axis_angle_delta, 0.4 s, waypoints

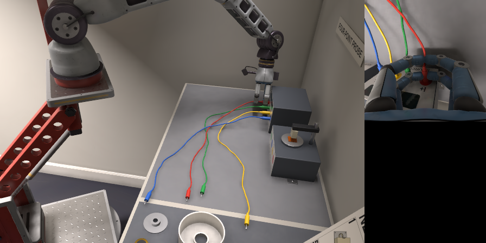R 848 -155 41, -15 -23 -96, 56 78 -27, 0, tips 19 -7 131, 18 6 131, -18 10 129, -18 -11 129. Base. Camera 173 -1034 675, 30 77 -56, 94 -35 1

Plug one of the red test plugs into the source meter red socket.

position: 0.4 -0.4 0.0; rotation: 0.35 0.80 -0.49 0.2; thumb: 0.0 1.9 -1.5; index: 0.0 -2.9 -2.5; middle: 0.0 -2.6 -2.0; ring: 0.0 2.6 -2.0
base: 0.0 0.0 0.0
